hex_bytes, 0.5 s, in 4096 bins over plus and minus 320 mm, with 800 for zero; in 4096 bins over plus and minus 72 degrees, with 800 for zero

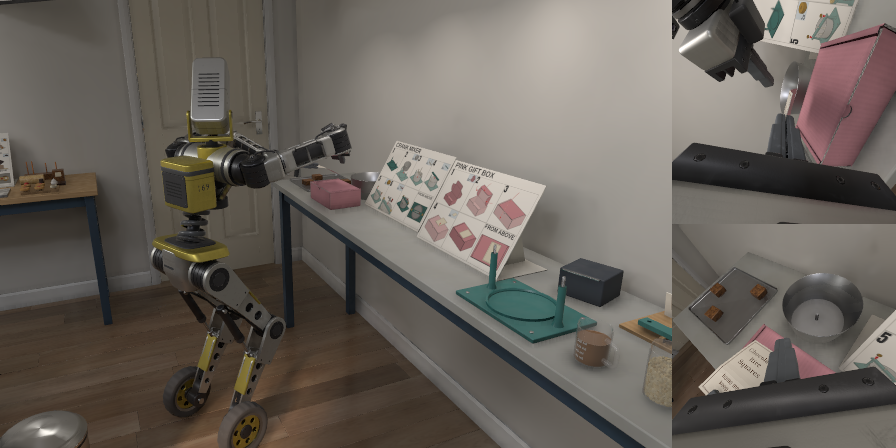R 23 448 2283, 24 67 70, 95 0 -32, 0. L -94 468 2272, 92 21 33, -19 98 -9, 0. Base. Camera 632, 0 31 95, 100 1 0

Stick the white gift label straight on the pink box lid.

7BB87084B7E27FE81FFFF8FD8588F97FC83C80CFED800800800
